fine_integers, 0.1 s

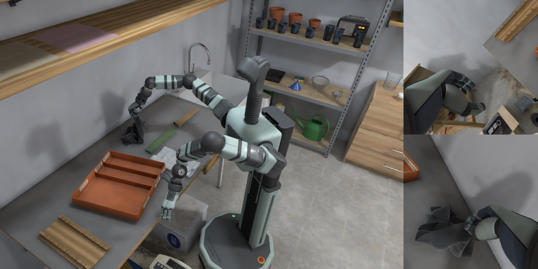R 474 -615 1015, -7 7 -99, 79 -61 -10, 0, tips 14 44 100, 18 48 105, 4 43 104, -10 41 103. L 512 117 978, 7 10 -99, -69 -71 -12, 40, tips 12 -13 105, 18 -65 105, 3 -65 106, -11 -66 102. Base. Camera 712 861 2039, -34 -71 -62, -91 41 3
47383,-61462,101542,-27310,-13464,432,0,1449,4356,10036,1832,4824,10534,420,4304,10376,-1012,4120,10259,51184,11656,97788,-28054,11324,-435,3953,1224,-1309,10455,1760,-6526,10543,292,-6520,10565,-1094,-6600,10202,0,0,0

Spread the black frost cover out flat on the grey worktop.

47451,-61630,101510,-27309,-13464,424,0,1736,6626,8521,1662,2696,9496,390,3682,9933,-1012,4112,10259,51170,11641,97813,-28055,11325,-435,3986,1235,-1284,10456,1757,-6491,10544,295,-6528,10563,-1092,-6619,10204,3,-1,0
